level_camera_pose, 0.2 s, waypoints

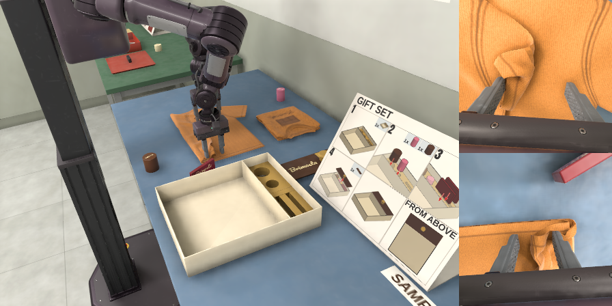R -116 681 1082, 0 100 0, -92 0 -38, 45. L -149 681 1358, 0 100 0, 93 0 38, 82. Base. Camera 706, -5 54 84, 100 9 0
R471670520500600500408500462045 L463670589500600500593500538082 B500500500

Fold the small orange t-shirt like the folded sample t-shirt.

R471670520500600500408500462036 L463670589500600500593500538070
